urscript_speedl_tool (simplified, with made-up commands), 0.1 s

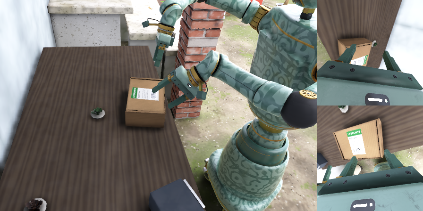R 34 536 940, -20 94 -27, -6 26 96, 80. L 61 539 691, -72 69 -1, -69 -72 0, 80. Base. Camera 721, 5 64 77, 100 -8 0

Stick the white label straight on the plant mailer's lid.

right: speedl(in_tool([0.000, 0.000, 0.000, 0.00, 0.00, 0.00]), a=5)
right: rq_move(69)
left: speedl(in_tool([0.000, 0.000, 0.000, 0.00, 0.00, 0.00]), a=5)
left: rq_move(71)
set_base([0.000, 0.000, 0.00])
